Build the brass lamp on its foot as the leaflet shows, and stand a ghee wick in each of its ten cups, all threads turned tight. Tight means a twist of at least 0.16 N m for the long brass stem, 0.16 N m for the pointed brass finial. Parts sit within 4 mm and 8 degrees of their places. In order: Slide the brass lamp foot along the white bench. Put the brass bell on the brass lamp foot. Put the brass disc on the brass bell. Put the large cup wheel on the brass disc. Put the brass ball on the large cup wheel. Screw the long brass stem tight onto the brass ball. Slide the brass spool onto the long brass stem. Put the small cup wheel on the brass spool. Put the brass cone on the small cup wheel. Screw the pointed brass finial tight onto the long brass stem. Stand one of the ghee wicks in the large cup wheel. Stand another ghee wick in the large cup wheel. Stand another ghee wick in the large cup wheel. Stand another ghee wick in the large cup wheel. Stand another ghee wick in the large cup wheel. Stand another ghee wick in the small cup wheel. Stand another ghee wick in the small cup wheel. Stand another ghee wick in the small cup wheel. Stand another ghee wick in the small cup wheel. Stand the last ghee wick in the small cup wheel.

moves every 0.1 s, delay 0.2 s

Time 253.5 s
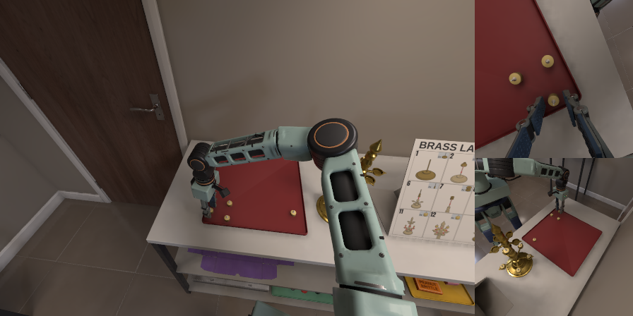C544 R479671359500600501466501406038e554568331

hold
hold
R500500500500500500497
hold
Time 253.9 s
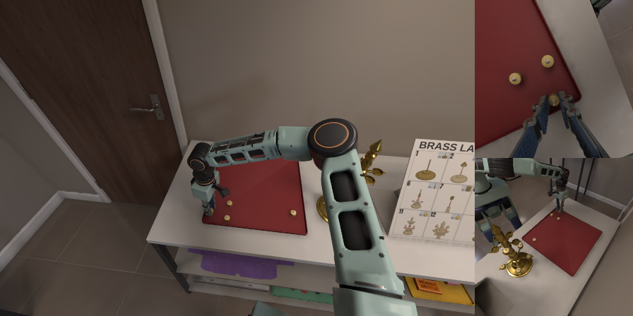C544 R479671359500600501466501406021e554568331

hold
R500492500500500500496
R501485500500500500509e504494498
R508480498500501500500e511490496
R518478496500502500500e519485493
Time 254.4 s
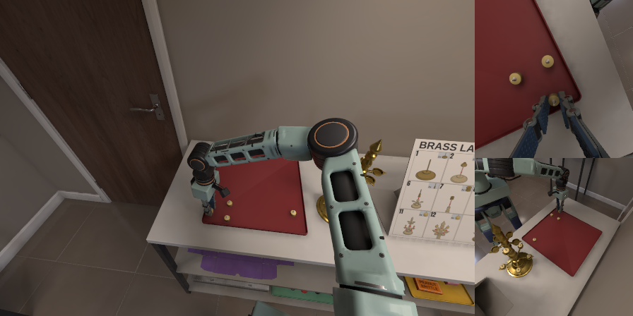C544 R479669359500600501466501406021e555566330

R531473493500502500500e530478488
R541471490499502500500e538475483
R545471489499503500500e540476479
R546472489499503499500e540477476
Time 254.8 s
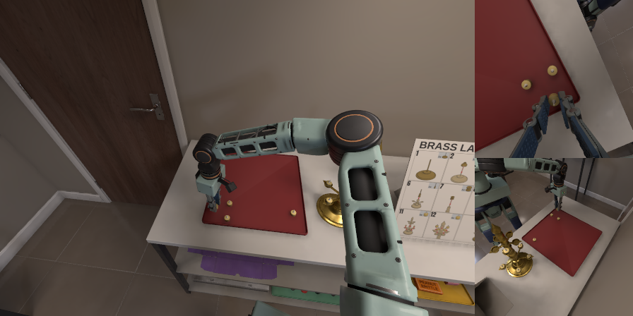C544 R491657356500600501463501407021e567557325

R548473488499503499500e540478472
R549474489499503499500e539479469
R549475489499503499500e537481467
R549475489499503500500e536483464
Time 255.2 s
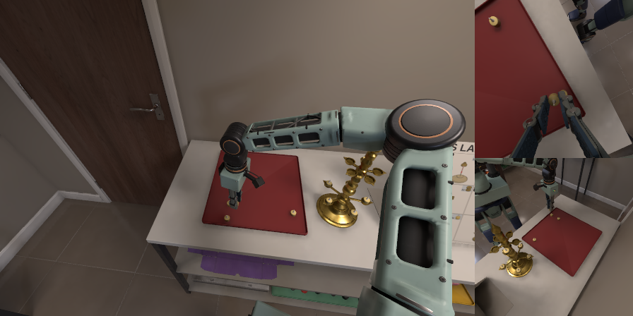C544 R509646351500600501459501409021e585547312

R548476489499503500500e534486462
R549475488499503499500e532487460
R549476488499503499500e529489459
R549476489500503499500e527491457
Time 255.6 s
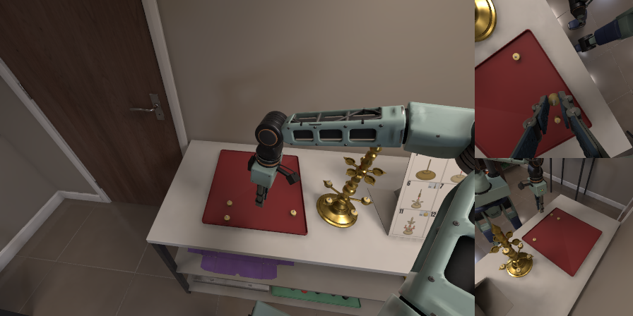C544 R530635346500600501455501411021e600540295

R549477490500503499500e523494458
R549476490499503500500e520496458
R549477491499503500500e517498461
R550477492499503499500e515500463
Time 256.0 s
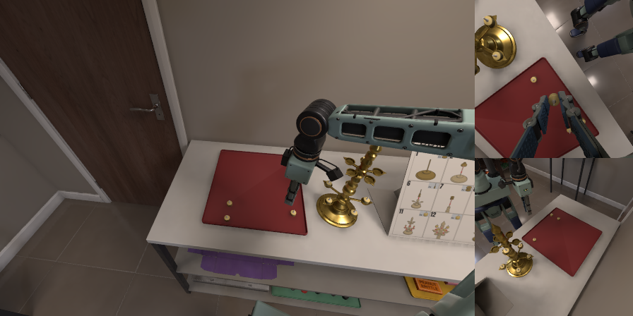C544 R552625340501600501451501413021e611537275

R551477494499503499500e513501465
R551478495499503499500e510502469
R552479497500503499500e508502473
R552480499500503499500e506503478
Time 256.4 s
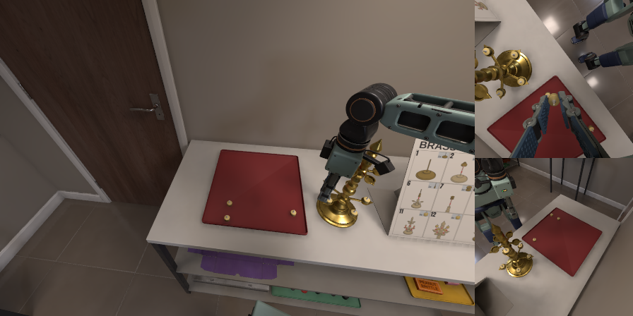C544 R576613336500600500447500415021e617538259

R551482503500503499500e504503487
R550485509500503499500e504504495
R548491518500503499500e503506508
R542497526500503499500e502508520
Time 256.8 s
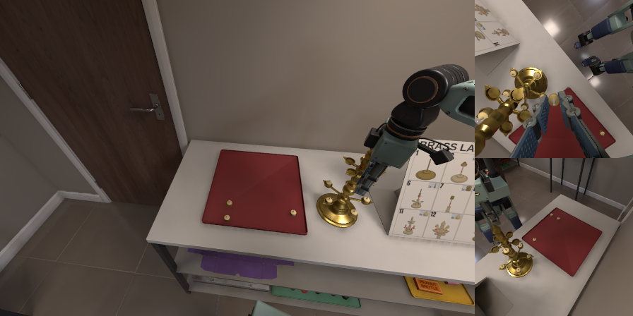C544 R596606336501600500443500418021e620540252

R535502534500503499500e500510530
R527506538500502499500e498510535
R515507531500502499500e497508528
R503506521
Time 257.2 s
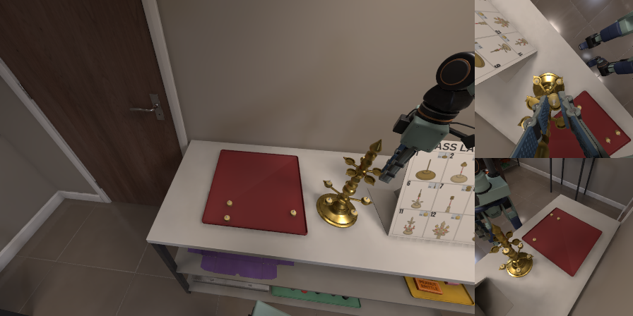C544 R615605350500600499440499420021e620544264

R499504511
R499502506
R499501502501500500500
hold
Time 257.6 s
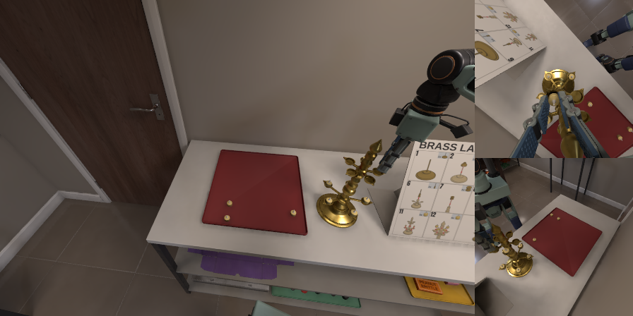C544 R617606355501600499439500421021e620546269

hold
hold
R500503500
R501507499
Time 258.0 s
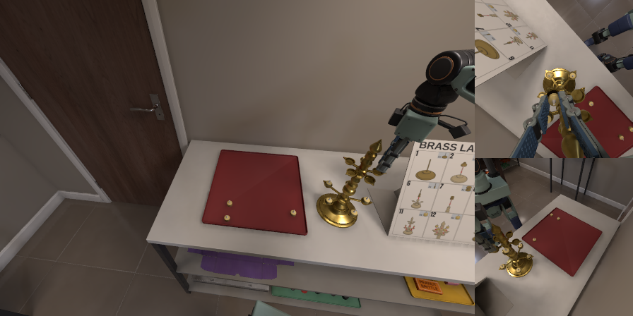C544 R616607356501600500439500421021e620546269

R501508499
R500507500
R500505500
R500503500500500500511
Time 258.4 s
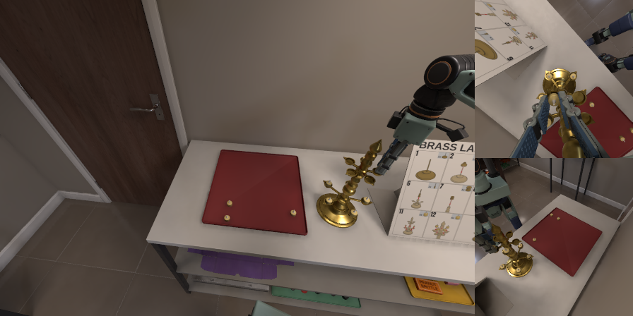C544 R616610356501600500439500421021e620547269

hold
hold
hold
hold
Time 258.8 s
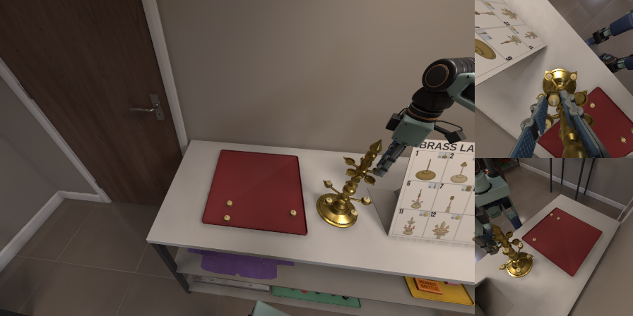C544 R616610356501600500439500421032e620547269

hold
R503493498
R507486494
R507481487500501500500e500493488
R503480480500503500500e500491481
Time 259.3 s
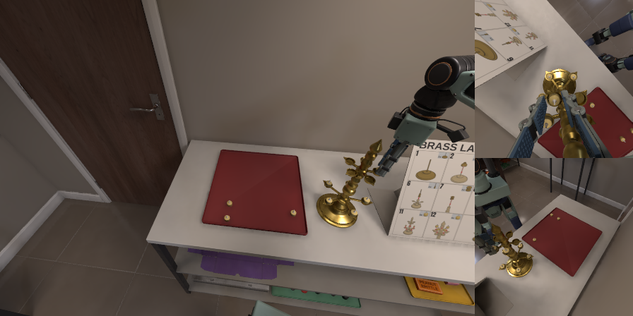C544 R618607354501600500439500421032e620546268

R495485469500504500500e500488471
R488492462500504500500e500488463
R481499465500504500500e499490467
R474505475499504500500e498492478
